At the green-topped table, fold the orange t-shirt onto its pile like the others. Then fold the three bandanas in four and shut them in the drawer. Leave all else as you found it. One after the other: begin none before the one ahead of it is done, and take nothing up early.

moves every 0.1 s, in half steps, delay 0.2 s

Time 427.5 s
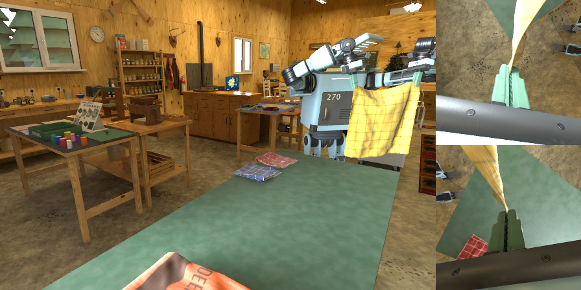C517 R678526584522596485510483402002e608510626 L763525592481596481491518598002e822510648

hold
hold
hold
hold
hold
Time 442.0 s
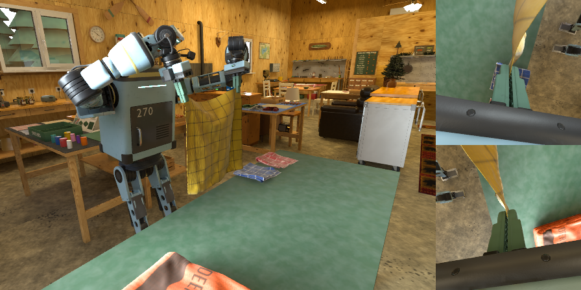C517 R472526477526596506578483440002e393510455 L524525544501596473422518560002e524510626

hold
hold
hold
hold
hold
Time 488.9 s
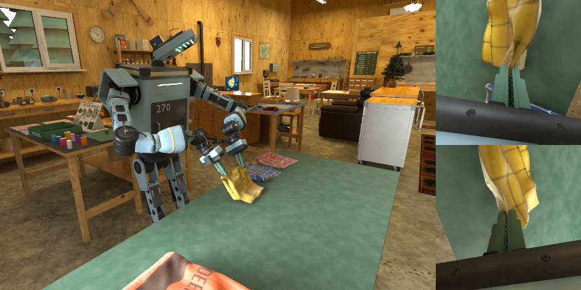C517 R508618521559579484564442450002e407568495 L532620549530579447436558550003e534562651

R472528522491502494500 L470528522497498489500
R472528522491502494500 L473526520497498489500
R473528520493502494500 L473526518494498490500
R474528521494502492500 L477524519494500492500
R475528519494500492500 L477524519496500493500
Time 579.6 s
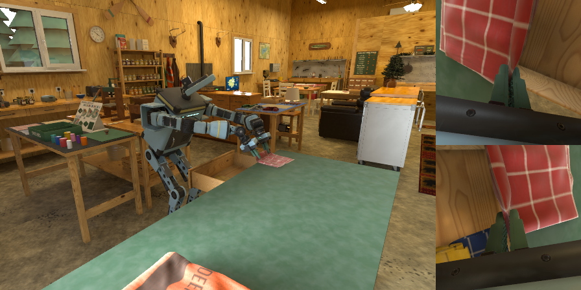C517 R565636630558581498568450447006e457581627 L585637656534587464431549553003e547595749

R473500518 L471502520
R473504518501500502500 L473506518502500500500
R471510518503500505500e485492486 L473510518503500503500
R471514520e485494486 L473510518503500505500
R471512518503500503500e487496487 L471512520503500505500
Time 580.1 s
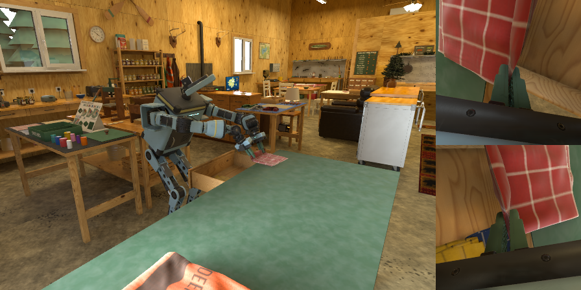C517 R557637636557582498568451446006e451578620 L577638661534587465431548554003e549598757

R473512518505498505500e486500488 L471512520503500503500
R473510518e486498488 L473512520503500503500
R470514522503500505500 L473514520503500505500
R470516524505500505500 L470516524505500505500
R468518523505500505500 L469518525505500505500
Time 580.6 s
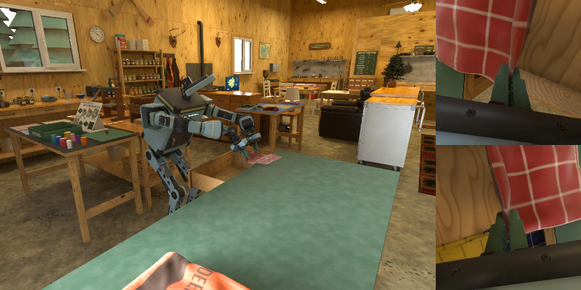C517 R550640640555583501570454445006e448578618 L570641666531589467429545555003e549600761

R470516524503500505500 L470518522505500505500
R482510514503500505500 L483510512
R495504505501500502500 L495502505
R500500500
R500500500
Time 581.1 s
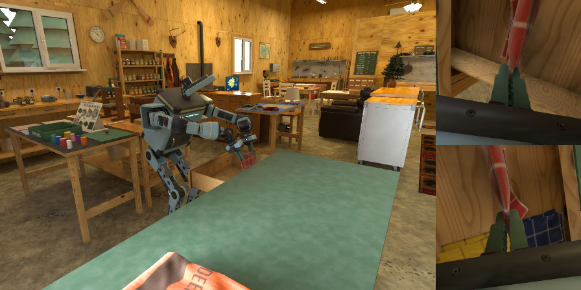C517 R542644646551586504572459444006e445579616 L562645672527591470428540556003e549603764

hold
hold
hold
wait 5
R490506506501500502500 L492508508501500504500
R482514514503500505500 L482514514502502507500
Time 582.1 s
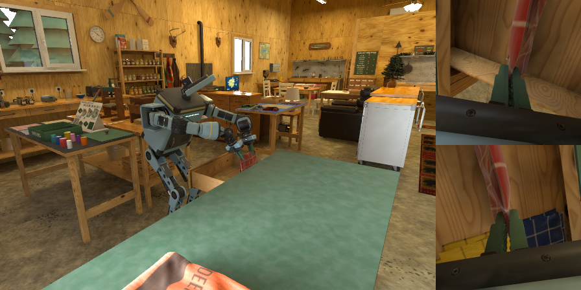C517 R542644646551586504572460444006e445579616 L562645672527592470428540556003e550603764

R479518518504500507500 L479514518505502505500e502500511
R479516518504500507500 L479512518505500505500
R479516518505500505500 L482514516503500505500
R479518518505500505500e500500500 L479516518502500507500
R480518516504500507500 L482518516504500507500
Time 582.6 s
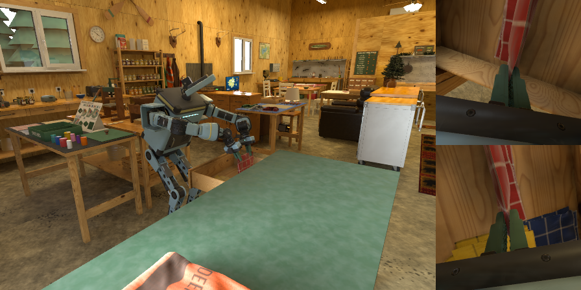C517 R538648650547588507574465442006e445580615 L558648676523594473426534558003e550603767

R480518516504500507500 L482520516506500508500
R480524516506500508500 L480524516506500508500
R480522516506500508500 L480522516506500508500
R480522516506500508500 L482522516506500508500
R480522516506500508500 L482522516506500508500
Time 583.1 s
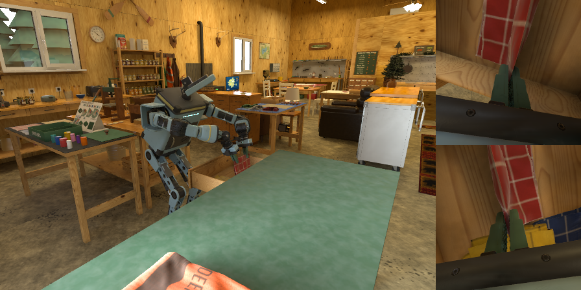C517 R532653655541590511576473441006e444581615 L552654680516596477424527559003e549606769

R480524516506500508500 L479524518506500508500
R480528516506500510500 L479528518506500508500
R479530518506500510500 L480530516506500508500
R480526516506500508500 L480528516506500508500
R487516509505500505500 L487516509505500505500
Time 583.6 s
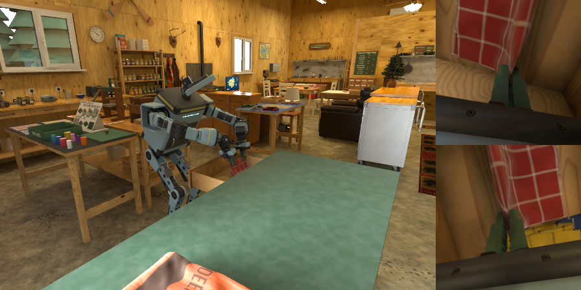C517 R527660659534593517577482439006e444585615 L547661685509598483423518561003e548609770

R495506503
hold
L500500500
hold
R500500498500500500540 L500500500500500500540
R502500499500500500540 L500500502500500500540
R502500500498498500540 L500500502502500500540
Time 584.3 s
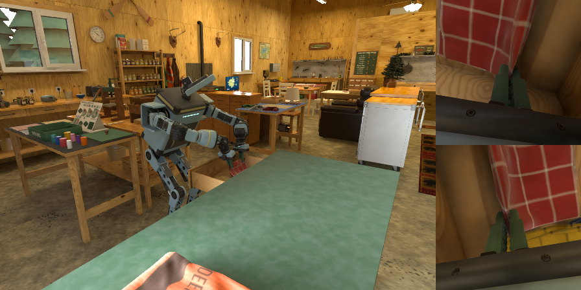C517 R524663661531593519578486439006e444588615 L545663686506599486422514561003e547610771

R501500502498498500529
R500500500500500500500
hold
hold
hold
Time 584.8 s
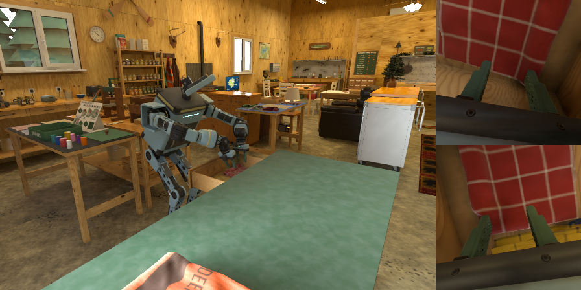C517 R525663661531593519578486439050e444588615 L545663687506599486422513561049e547610771

hold
R500470500e499478496 L500470500
R500440500e498462493 L500442500498498500500
R500428500e496458493 L500430498
R498434500e497462495 L500432500
R491436494495502503500 L502434507499500498500
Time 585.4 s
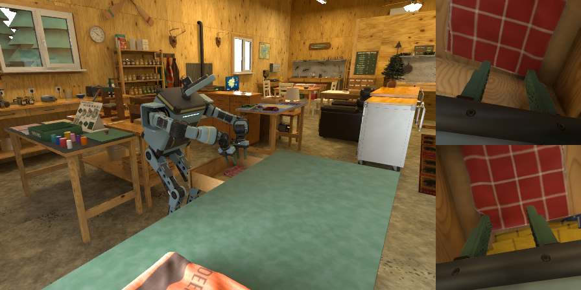C517 R525653661532593519578486439050e443581614 L545653687507599485422514560049e549606770

R487436487489502503500 L507436512497500495500
R485436486485502503500 L508436516495500495500
R485438484485504503500 L508436516495500495500
R485440484485502503500 L508438516497500495500
R483438484485502503500e493448504 L507438514497500495500e510464511
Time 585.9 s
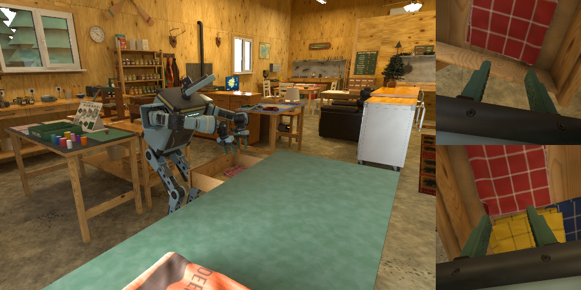C517 R521635658530595509577481439050e441569613 L546635690511598482422519560049e552599774

R483438484485502505500e494446507 L508438516497500495500
R485442486485502505500e494454507 L508442516497500495500
R492464490491502502500 L504464509
L501488502499500498500
hold
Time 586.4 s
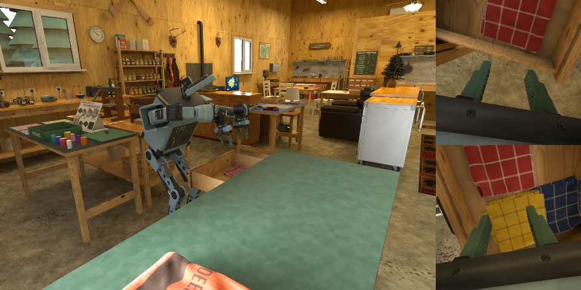C517 R518620654528596496577476441050e439559614 L548621694515597479423524559049e554592776

hold
L500500500
hold
R487508509497500497497
R466522523490502491500
R451532531484502488496
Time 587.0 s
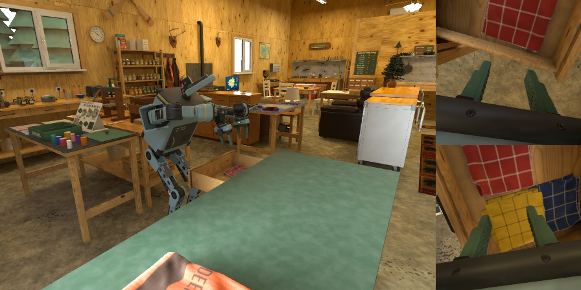C517 R517620654527596496576476440050e439558614 L548620694515597479423525559049e554591777

R448534535484502488500
R448534535484502488497e510496509
R448536535484504488500e518496512
R447536532482504488497
R446536534482502488500
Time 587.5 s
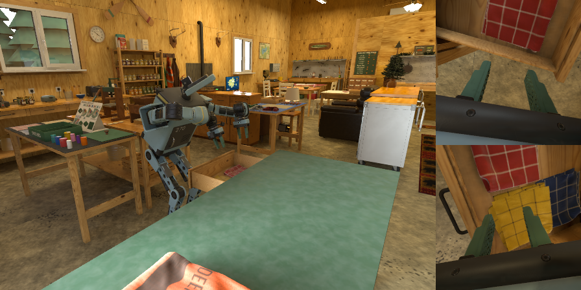C517 R504629663538591482572459443041e440557615 L548620694515597479423525559049e554591777

R446534534484502488497
R446534534484504490500
R446536534484504490497
R448534535484502488500e562534558 Le500500500
R460538528485502486500e559540564
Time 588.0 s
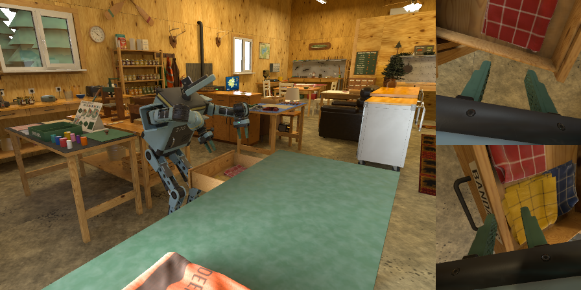C517 R490639673547582467564443449032e453564624 L548620694515597479423525559049e554591777

R482548514484502482500
R495554503484500480500
R500556500486500480500
R500556500486500482500
R500556500484500482500
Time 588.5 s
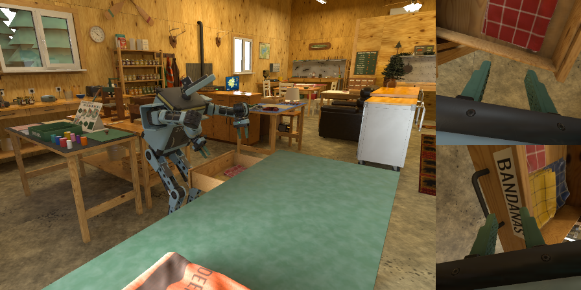C517 R483652677559567455553426459032e465578638 L548621694515597479423525559049e554591777

R500554500484500480500e518564552
R500554502486500480500e514562553
R498542501489500485500
R498520500
R500504500498500500500
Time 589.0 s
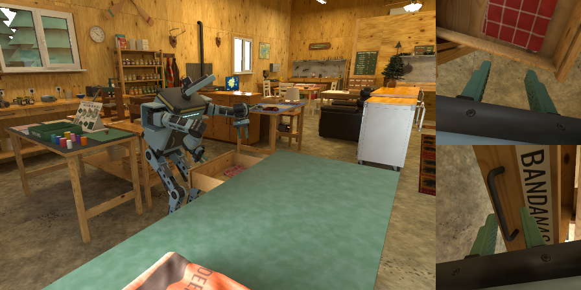C517 R483665678568550447540414469032e469592649 L548621694515597479423525559049e554591777

hold
R500500500
R503504495
R511508488e493504486
R518512486e489508479
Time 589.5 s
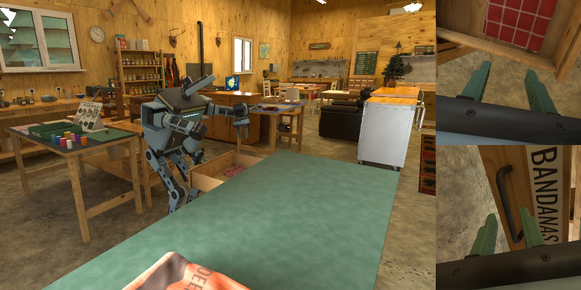C517 R483668678570547446537412471032e470596652 L548620694515597479423525559049e554591777

R518514486e489508479
R518514486500502500500e488510481
R518512486e489508479
R515510489e492504484
hold
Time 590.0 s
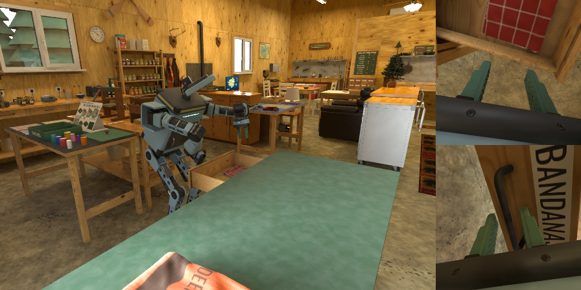C517 R487671674569547445537412471032e467598647 L548620694515597479423525559049e554591777

hold
hold
hold
R500500500500498500492
hold
R500498500502500500492
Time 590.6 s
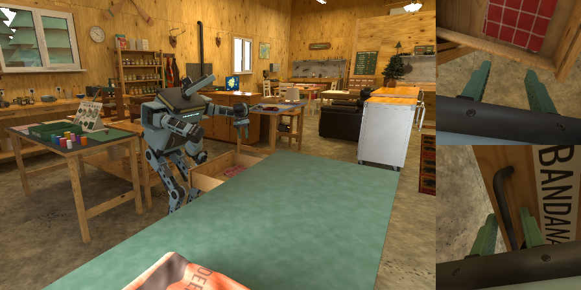C517 R489672673569547445537412471032e466598645 L548620694515597479423525559049e554591777

R500498500502500500492
R500500500500500500492
R500500500498500500493
R500500500500500500495
hold
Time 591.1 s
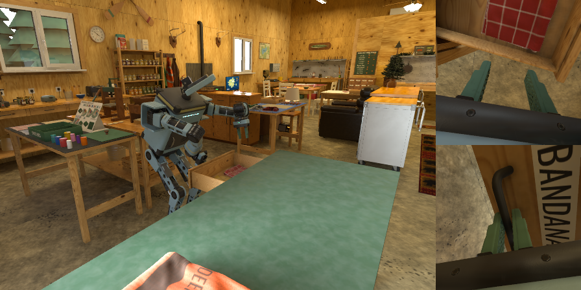C517 R489672673570547446537412471012e466598645 L548620694515597479423525559049e554591777

hold
R500500498500500500496
R505500497
R508500494
R510500492500502498500
R520500484
R535500473
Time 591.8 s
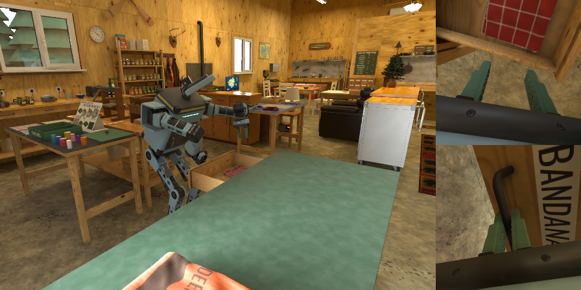C517 R489672673569548446538412471010e466598645 L548620694515597479423525559049e554591777

R548500464
R551500461
R550500463
R550500463
R550500463
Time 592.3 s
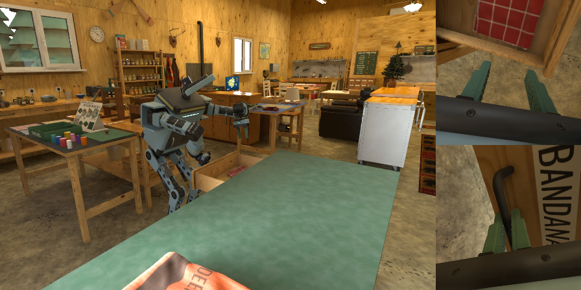C517 R497672666569548446538412471010e465593640 L548620694515597479423525559049e554591777

R550500463
R550502463
R550502463
R550502463
R550502463
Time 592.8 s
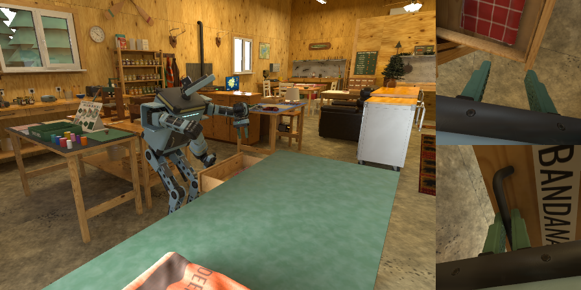C517 R507672659569548446538412471010e463590636 L548620694515597479423525559049e554591777

R550502463
R550502463
R550502463
R550502465
R550502465
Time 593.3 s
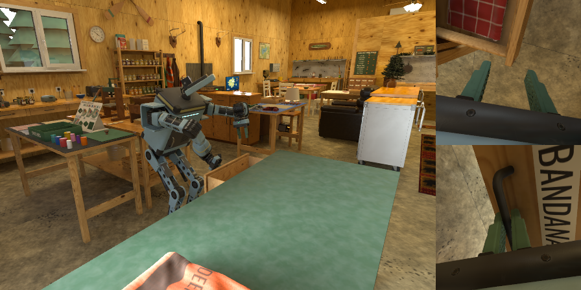C517 R516672651569548446538412471010e462588634 L548620694515597479423525559049e554591777

R550502465
R550502463
R550502465
R550502465
R550502465
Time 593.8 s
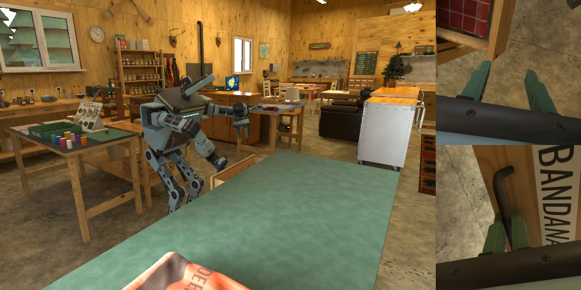C517 R526672644569547446538412471010e461587633 L548620694515597479423525559049e554591777

R550502465
R550502465
R549502467500500498500
R549502467
R549502467
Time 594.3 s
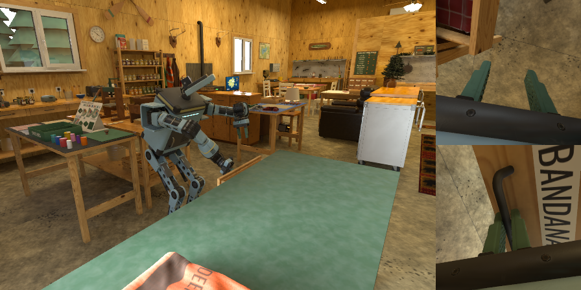C517 R537672635569547445538412471010e460588632 L548620694515597479423525559049e554591777

R549502467
R547502468
R549502469
R544502470
R539502476
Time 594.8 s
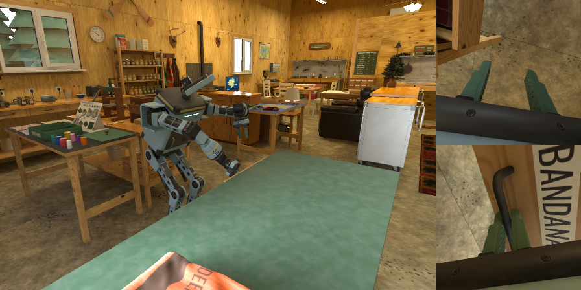C517 R546672627569547445538412471010e461591634 L548620694515597479423525559049e554591777

R531502481
R527502484
R522502487
R516502492
R514502495
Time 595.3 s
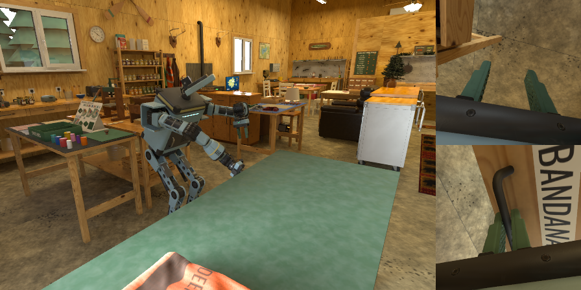C517 R551672623569547445537412471010e461593635 L548620694515597479423525559049e554591777

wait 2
R514502495
R516502492
R519502490e498516501
R521502491e496520501
R521502491e496520501
R521502491e497518503
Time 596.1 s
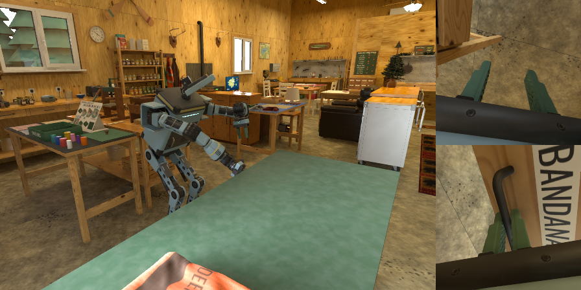C517 R552672622569547445537412471010e461594635 L548620694515597479423525559049e554591777

R519502490e497516503
R519502490e497516503
R519502490e497518503
R519502490e497518503
R521502491e499518506
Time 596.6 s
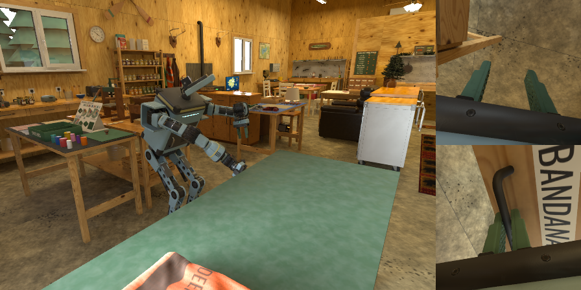C517 R554672621569547445537412471010e460597634 L548620694515597479423525559049e554591777

R521502491e500516508
R518502492e500516508
R518502492e498516508 L502502499
R518502492e500516508
R521502491e500516508
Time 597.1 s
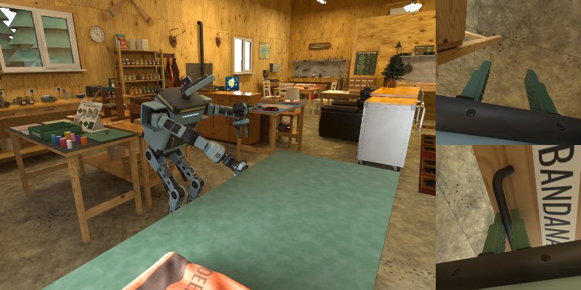C517 R557672619569547445537412471010e458601635 L548620694515597479423525559049e554591777

R521502491e502514511
R518502492
R521502491
R523502489
R524500487
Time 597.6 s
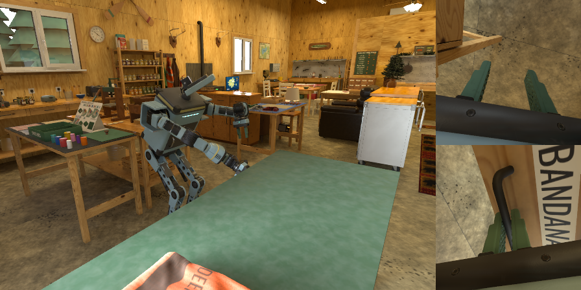C517 R558672618569547445538412471010e458603635 L548620694515597479423525559049e554591777

R524498485
R502502499500500500500
R500498500
hold
hold
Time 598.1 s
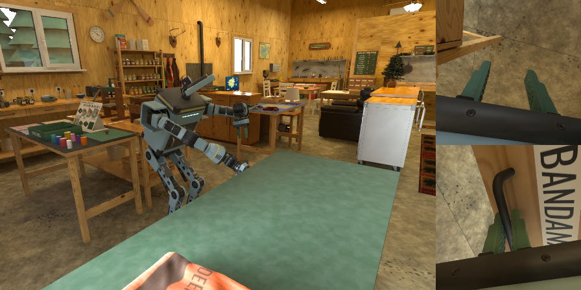C517 R559673618569548446538412471010e458604636 L548620694515597479423525559049e554591777

hold
hold
R502498500500500498524
R502496500
R500498502500502498500
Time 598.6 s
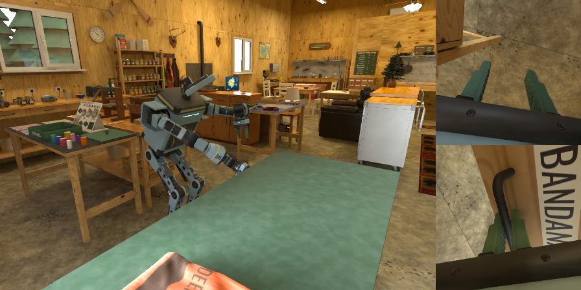C517 R559673618569548446538412471010e458604635 L548620693515597479423525559049e554591777

hold
hold
hold
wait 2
R488484507498498500500
R471472520
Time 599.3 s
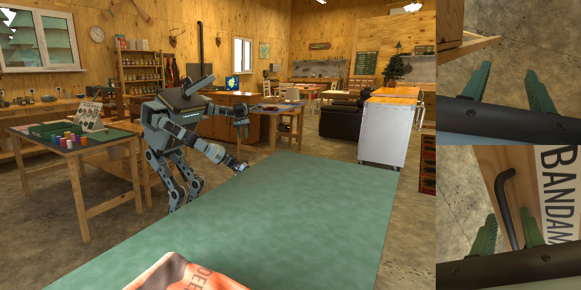C517 R559673618569548446537412470033e458604635 L548620694515597479423525559049e554591777

R459472527
R459472525500500502506e485468468
R450470519501500504500e480462462
R439468512504500507506e471460456
R435468507506500508500e464458454
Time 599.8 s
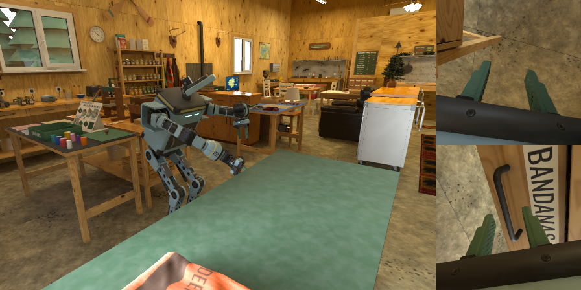C517 R550665624569548446538412471040e454598628 L548621694515597479423525559049e554591777

R435466507506500508506
R435468507506500508500
R435466507506500508506
R433466506506500510500
R435466507504500509506e462462470
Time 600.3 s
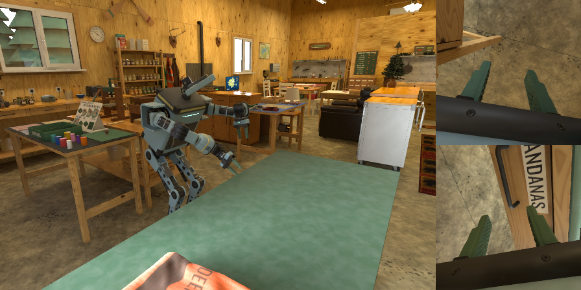C517 R532656627566555449544416467057e445587616 L548621694515597479423525559049e554591777

R435466507504500507500e463462475
R435466507506502508505e460466476
R435466507506502508500e460464478
R435466507506500508506e456470479
R435466507506500508500e453472481
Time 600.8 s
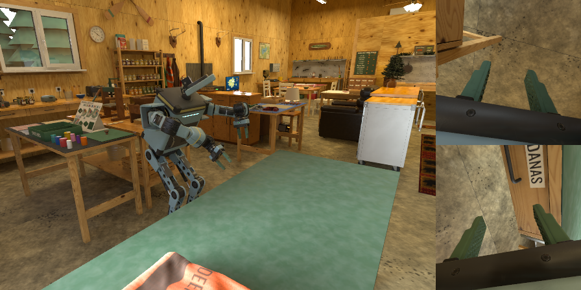C517 R512645629561563452550422462068e431575607 L548620694515597479423525559049e554591777

R434466509506500508506e453472482
R435466507506500508500e450470484
R439468506504500507500
R464480504503502505500
R487494501
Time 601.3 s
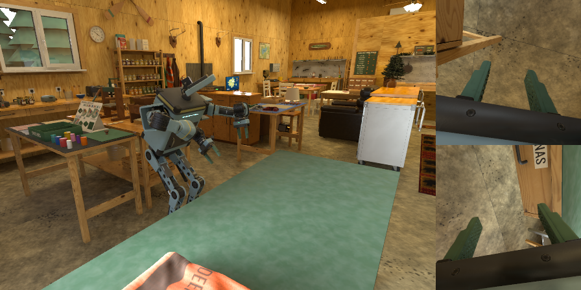C517 R496637631558569456554427458080e420569603 L548620694515597479423525559049e554591777

R500500500
hold
hold
hold
L489472503488500507516
L476444505476498515531
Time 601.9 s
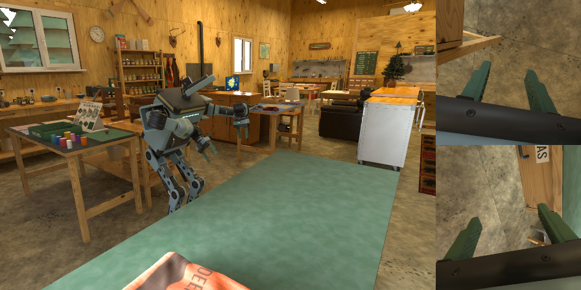C517 R493635632556570456555429457080e417567602 L548620694515597479423525559049e554591777

L473432508471496518500
L474434506471498518540
L474434506471498518540
L474432506471498518540
L473432508471498518540e496492534
